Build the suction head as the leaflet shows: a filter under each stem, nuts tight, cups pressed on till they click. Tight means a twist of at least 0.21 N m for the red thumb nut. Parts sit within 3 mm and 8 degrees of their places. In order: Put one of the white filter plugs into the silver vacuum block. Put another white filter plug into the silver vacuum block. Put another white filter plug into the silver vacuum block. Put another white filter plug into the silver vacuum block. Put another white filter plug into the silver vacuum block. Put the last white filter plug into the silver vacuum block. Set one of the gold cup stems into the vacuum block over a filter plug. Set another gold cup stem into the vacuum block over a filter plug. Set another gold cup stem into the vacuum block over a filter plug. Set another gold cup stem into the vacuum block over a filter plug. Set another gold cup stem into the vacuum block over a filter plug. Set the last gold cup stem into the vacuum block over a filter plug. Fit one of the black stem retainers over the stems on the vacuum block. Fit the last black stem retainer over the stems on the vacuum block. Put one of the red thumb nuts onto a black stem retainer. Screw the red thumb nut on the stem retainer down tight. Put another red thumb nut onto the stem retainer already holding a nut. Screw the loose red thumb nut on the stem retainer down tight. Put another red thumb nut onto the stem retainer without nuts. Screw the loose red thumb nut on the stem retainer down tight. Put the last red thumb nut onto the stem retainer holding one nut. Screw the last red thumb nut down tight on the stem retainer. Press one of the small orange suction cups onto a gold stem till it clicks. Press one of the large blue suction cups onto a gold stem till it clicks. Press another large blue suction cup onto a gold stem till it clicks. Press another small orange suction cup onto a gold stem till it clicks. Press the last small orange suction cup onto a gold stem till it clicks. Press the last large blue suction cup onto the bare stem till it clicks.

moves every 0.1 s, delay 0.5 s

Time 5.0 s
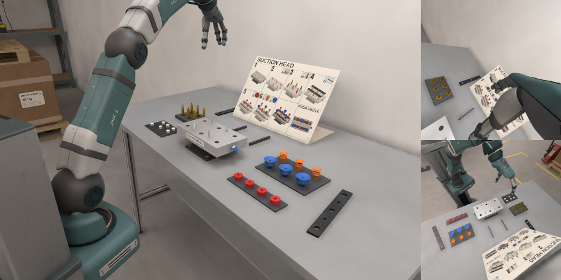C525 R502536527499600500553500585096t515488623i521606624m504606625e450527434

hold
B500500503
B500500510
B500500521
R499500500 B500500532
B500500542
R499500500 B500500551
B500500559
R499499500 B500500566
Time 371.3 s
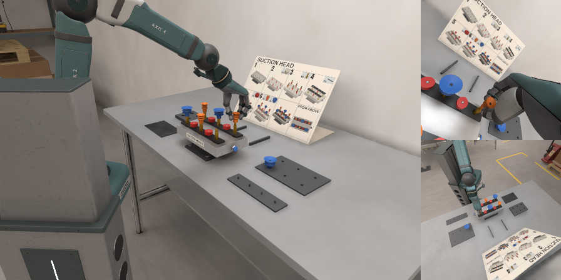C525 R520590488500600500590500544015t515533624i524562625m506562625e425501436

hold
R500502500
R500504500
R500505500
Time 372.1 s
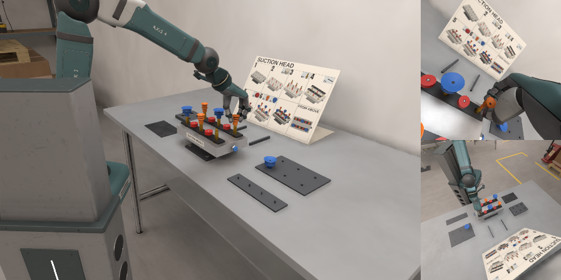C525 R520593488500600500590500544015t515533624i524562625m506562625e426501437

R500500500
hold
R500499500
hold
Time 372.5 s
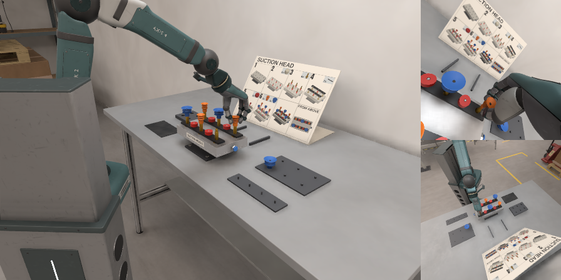C525 R520593488500600500590500544014t515532624i524562625m506562625e426501437

hold
Rt500512496i499494498m500494498
Rt500504499i500498499m500498499
Rt500499500i500501500m500501500
Rt500497500i500503500m500503500
Rt500496500i500505500m500505500
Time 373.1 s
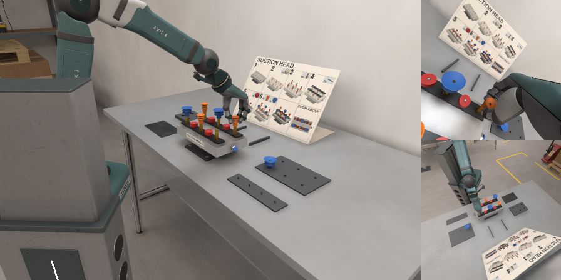C525 R520593488500600500590500544016t515531624i524562625m506562625e426501437

Rt500489500i500512500m500511500
Rt500491500i500509500m500509500
hold
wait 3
Rm501500501
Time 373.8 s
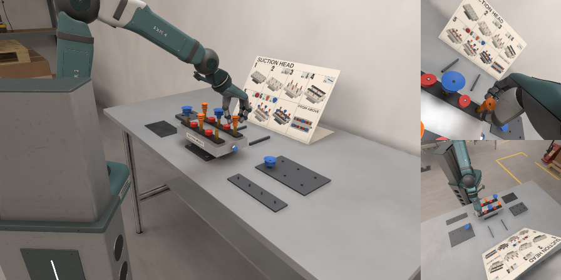C525 R520593488500600500590500544032t515523624i524571625m506571625e426501437

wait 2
R500491500t500493501i500507501m500506500
R500482500
R500477500
R501476499m500502500
R507474494500501500500
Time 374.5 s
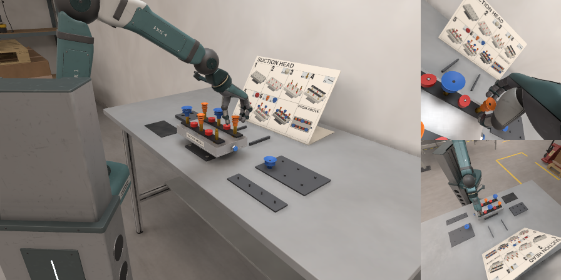C525 R520593488500600500590500544039t515520624i524574625m507574626e426501437

R514474487500504500500
R524490478500507500500
R532511471500509500500
R535525468500509500500
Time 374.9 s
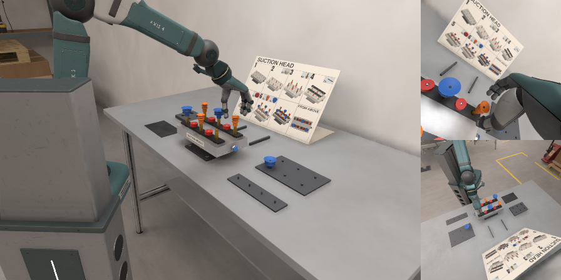C525 R521584488500600500590500544052t515513625i524580626m507580626e422500435

R533531468500508500500
R531535470500508500500
R529539472500507499500
R524543476500505499500
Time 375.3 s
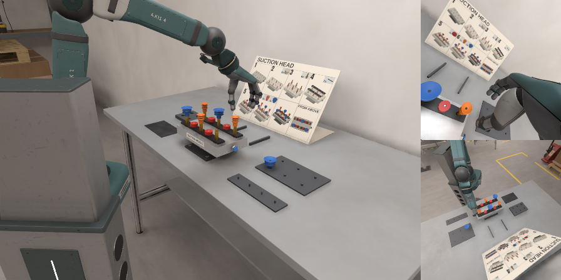C525 R529580480500600500593500536053t515513625i524580626m507580626e426501435

R518544481500504499500
R511538488
R505529494
R500516497500500500500
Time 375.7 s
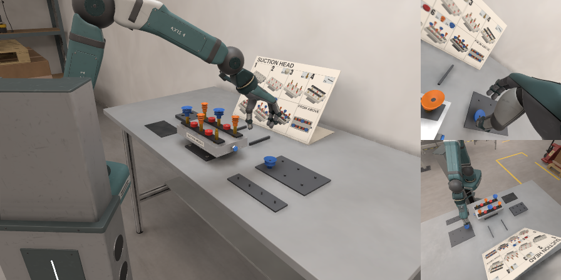C525 R542595469499600500597500525053t515513625i524580626m507580626e439504437

hold
hold
R500500500
hold
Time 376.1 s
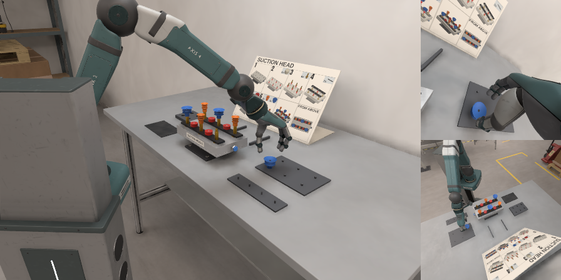C525 R548610463500600500598500521053t515513625i524580626m507580626e449508438

hold
R500509500
R500519500
R501521500
R501516500
R500509500
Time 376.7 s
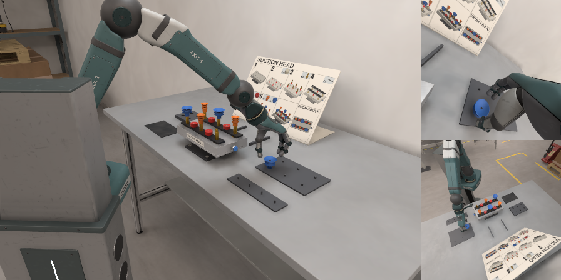C525 R548612463500600500598500521053t515513625i524580626m507580626e449509438

hold
hold
hold
Rt500506500i500494500m500495500
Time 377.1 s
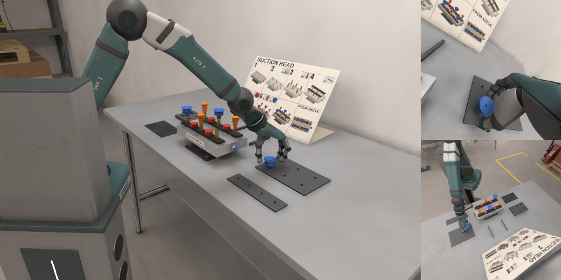C525 R548618463500600500598500521053t515513625i524580626m507580626e453511439

hold
Ri500494500m500495500
Rt500505500i500493500m500494500
Rt500505500i500493500m500494500
Rt500506500i500493500m500494500
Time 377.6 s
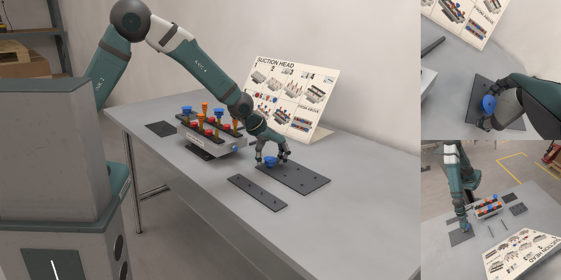C525 R548620463500600500598500521050t515514625i524579626m507579626e454511439

Rt500506499i500493499m500494499
Rt500502499i500497499m500494499
Rm500497500
Rt501509498i499495499m500498499
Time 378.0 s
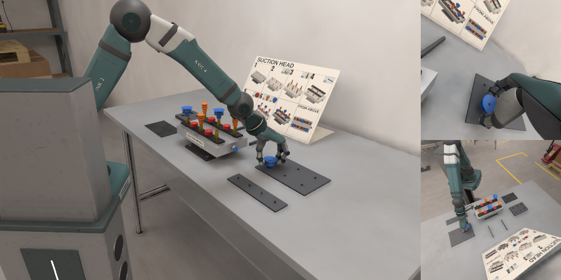C525 R548620463500600500598500521035t515521625i524570626m507572626e454511439

Rt502517496i498492498m499495498
Rt502521495i498489497m499492497
hold
R500495500i498488497
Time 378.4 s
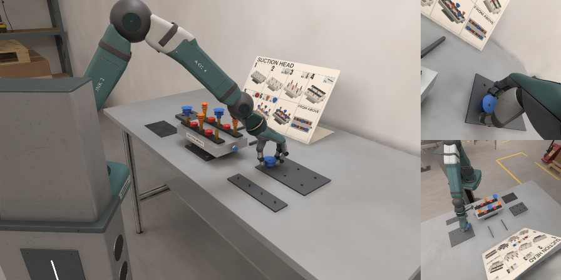C525 R548620463500600500598500521030t515522625i525567626m507567625e454511439

R500487500
R498476500
R495466501
R487460504500498500500
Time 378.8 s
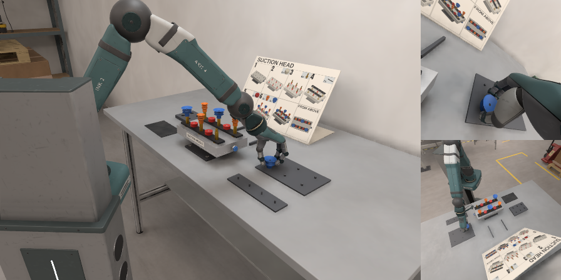C525 R548620463500600500598500521027t515525624i524567626m506567625e454511439

R477458507500497500500
R468459510500496500500
R462462512500496500500
R459467513500495501500
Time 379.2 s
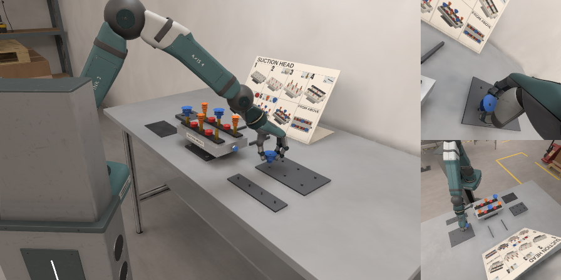C525 R547611463500600500598500521027t515525624i524567626m506567625e448508438

R456470514500494501500
R454473515500493501500
R452477516500493501500
R455490516500493501500
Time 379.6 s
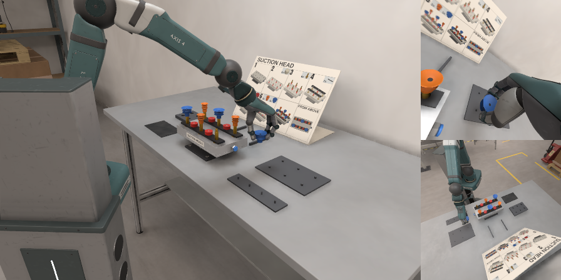C525 R535594467501600500596499526027t515525624i524567626m506567625e431502435

R462507514500493501500t501518495
R474518510500495501500
R487521506
R496516503
